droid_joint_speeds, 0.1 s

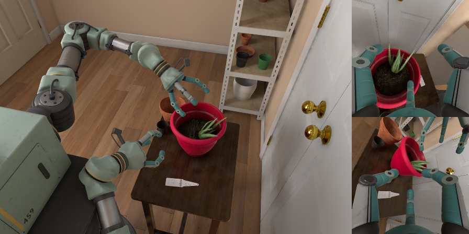R joints 57 -11 -87 122 35 -91 147, 304 303 874, 41 83 -38, 88 -24 41, 58, tips 0 -37 146, 32 18 146, -32 19 146. L joints 78 113 -83 121 -67 31 -80, 401 475 936, 80 -34 -49, 11 -72 68, 126, tips 0 71 147, 61 -36 147, -62 -35 147. Torso joints 229. Camera 503 -182 1564, -17 66 -73, 97 25 0

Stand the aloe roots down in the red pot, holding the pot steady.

done
